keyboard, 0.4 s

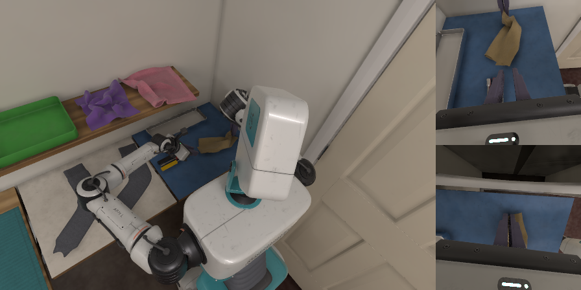R 201 997 902, 4 100 3, 55 0 -83, 4. L -1 959 731, 49 74 46, 68 0 -73, 21. Base. Camera 1020, 9 77 63, 99 -12 0

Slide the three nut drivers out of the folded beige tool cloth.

R> a1 r18 z19
